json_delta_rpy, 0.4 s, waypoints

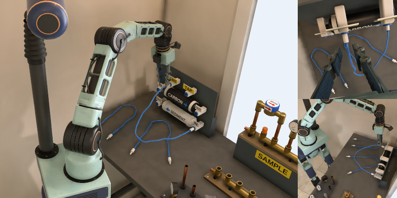R 524 382 264, 15 6 -99, 40 -92 1, 29. Base. Camera -206 -1016 1226, 35 75 -56, 92 -39 6

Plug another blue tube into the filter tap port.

{"arm": {"position": {"x": -32.1, "y": -19.9, "z": 15.7}, "rotation": {"roll": 0.3, "pitch": 0.1, "yaw": 28.2}}, "base": {"forward": 0.2, "left": 0.0, "turn_left": 0.0}}
